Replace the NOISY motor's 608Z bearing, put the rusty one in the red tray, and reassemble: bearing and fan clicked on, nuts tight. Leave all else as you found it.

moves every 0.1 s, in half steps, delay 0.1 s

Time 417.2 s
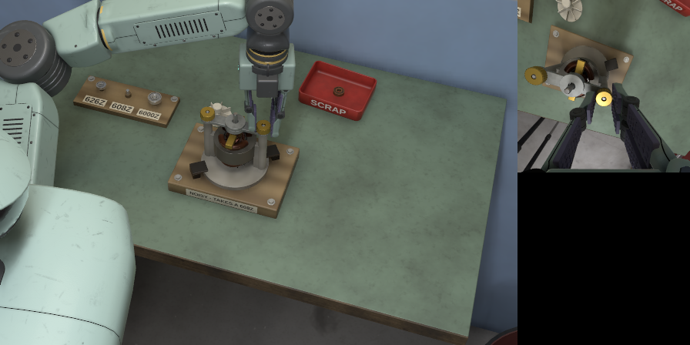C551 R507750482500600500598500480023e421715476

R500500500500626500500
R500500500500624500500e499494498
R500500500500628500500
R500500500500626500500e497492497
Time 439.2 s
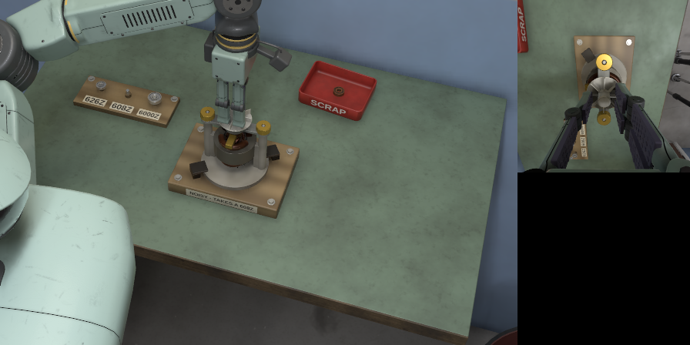C551 R496746486500600500471500404032e410708472

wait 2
R500480500500500500528
R500460498500500498500
R501446496505500495500
R495446495512500493500
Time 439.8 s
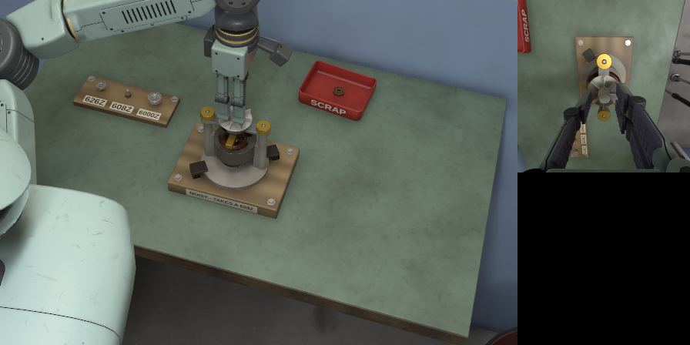C551 R496741486501600501471501404041e410706470

R479450476518500488500
R462458453521500483500
R447472433523500481500
R438482420523500481500
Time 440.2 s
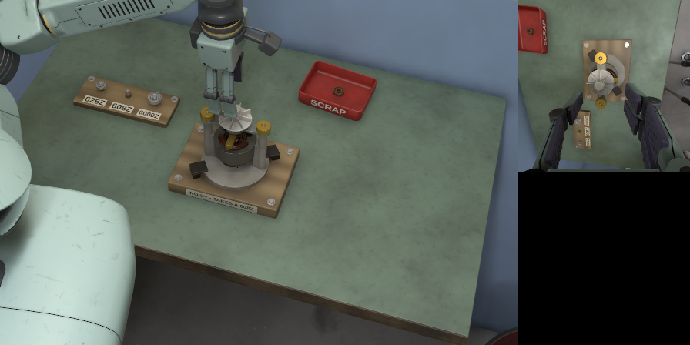C551 R491731479511598514472516405060e397701465

R433488413523500483500
R433488413521500483500
R441490423519500484500
R450494436516500487500e443520473
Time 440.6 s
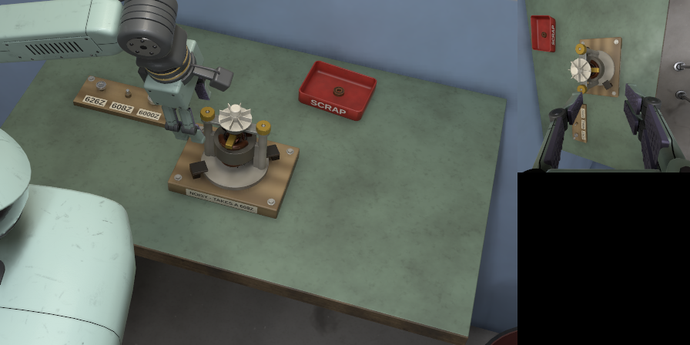C551 R479728464522593529475534409060e382702458

R463496451513500491500e461518482
R473498466508500494500
R486498482
hold
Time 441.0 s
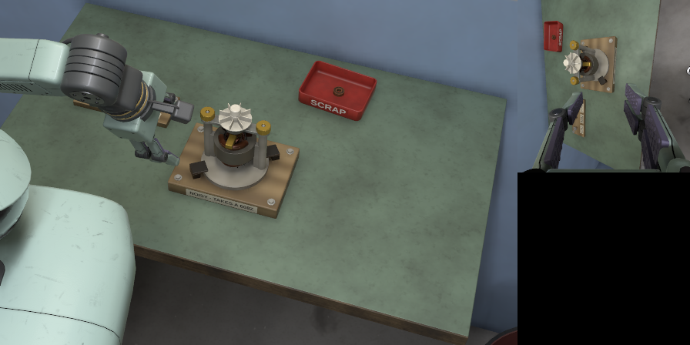C551 R471727453529588539478545414060e372706453

hold
hold
hold
hold
